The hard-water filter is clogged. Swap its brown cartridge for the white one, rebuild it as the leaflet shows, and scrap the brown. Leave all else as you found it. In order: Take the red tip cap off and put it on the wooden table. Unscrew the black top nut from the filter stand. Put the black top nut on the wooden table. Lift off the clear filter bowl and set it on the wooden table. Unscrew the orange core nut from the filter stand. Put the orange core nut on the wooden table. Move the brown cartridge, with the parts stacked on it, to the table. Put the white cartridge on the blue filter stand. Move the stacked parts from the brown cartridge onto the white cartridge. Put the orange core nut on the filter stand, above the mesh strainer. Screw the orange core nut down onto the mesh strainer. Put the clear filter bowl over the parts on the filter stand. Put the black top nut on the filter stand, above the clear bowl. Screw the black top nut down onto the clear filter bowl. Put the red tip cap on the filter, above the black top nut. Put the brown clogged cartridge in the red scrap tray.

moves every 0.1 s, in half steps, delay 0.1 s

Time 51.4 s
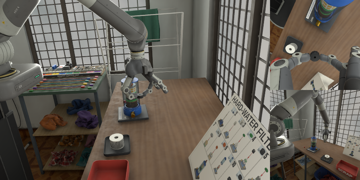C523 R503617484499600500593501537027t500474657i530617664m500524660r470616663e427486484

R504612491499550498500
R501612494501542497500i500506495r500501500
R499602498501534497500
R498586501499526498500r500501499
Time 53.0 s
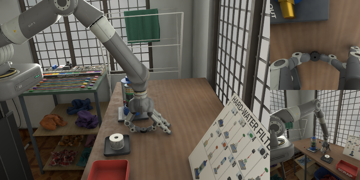C523 R504653482502600499600498495028t500473657i530617664m500524661r470616664e441507487

R497498499t500496500m500503500
R498476501t500495500i500503498m500504500
R499448503501498502500t500491501m500509500r500503498
R497422514501496502500i500504496r500506496
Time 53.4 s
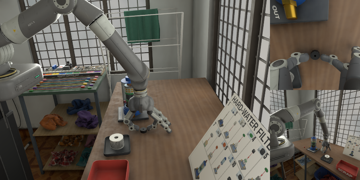C523 R504647483501600500600499496038t500468657i530620661m500529661r470618663e439503487

R491408527501494502500t500495500i500504497r500505495
R487406544501490502500t500498500r500503497
R484408553500488500500i500503498r500503497
R482412561498488501500
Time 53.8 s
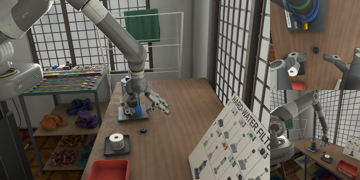C523 R502627491501600500600499502048t500463658i530624657m500535661r470620661e430489491

R481416567499488503500
R480420569499488503500i500501499r500505496
R478422571499488503500
R480422572501488502500
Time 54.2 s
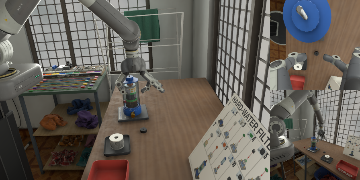C523 R497609506501600500599499512048t500463658i530623658m500535661r470624658e420478497

R481422574501488502500r500501499
R480426569499488503500
R482434561498488501500
R487450546500492500500
